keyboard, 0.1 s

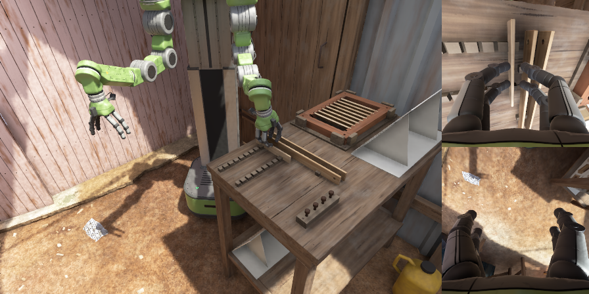R -502 582 948, 0 100 0, 96 0 -29, 126, tips 18 -74 147, 18 74 147, -18 74 147, -18 -74 147. L 160 659 931, 21 97 16, 77 -26 58, 16, tips 18 16 146, 18 -16 146, -18 -16 146, -18 16 147. Base. Camera 722, -4 59 81, 100 7 0

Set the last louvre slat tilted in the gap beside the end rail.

L> f4 l1
